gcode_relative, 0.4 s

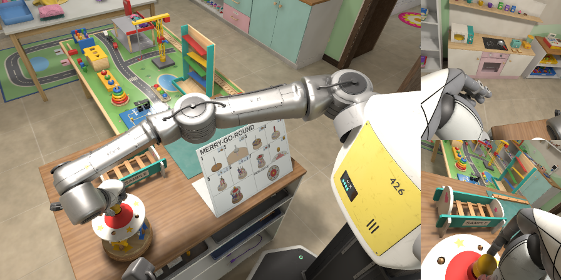R 742 -206 230, 0 -1 -100, -31 -95 0, 16, tips 15 29 134, 17 74 136, 7 47 69, -11 44 62. L 658 139 559, 13 -73 -67, -86 -42 30, 104, tips 9 10 133, 25 -112 135, 7 -113 135, -11 -113 131. Base. Camera 540 265 1009, -13 -67 -73, -99 16 3

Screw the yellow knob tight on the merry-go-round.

T1 G91 G1 X0.1 Y0.2 Z0.0 A0.1 B0.1 C-0.2 S22.4
T1 M100 (thumb) -1.3 -4.0 0.1
T1 M100 (index) -0.1 6.1 0.2
T2 G91 G1 X0.2 Y0.0 Z-0.1
M100 (base) 0.0 0.1 0.0
